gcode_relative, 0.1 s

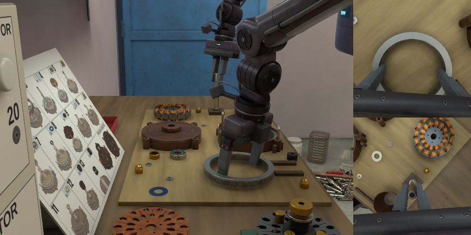R 428 -272 966, 18 18 -97, 71 -71 0, 16. L 422 197 870, 12 -12 -99, -71 -70 0, 103. Base. Camera 552 954 1214, 0 -96 -29, -100 0 0

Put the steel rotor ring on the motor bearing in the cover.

T1 G91 G1 X0.2 Y0.4 Z0.0 A0.0 B0.0 C0.0 S8.9
T2 G91 G1 X-2.3 Y-5.4 Z17.3 A0.0 B0.0 C0.0 S110.0
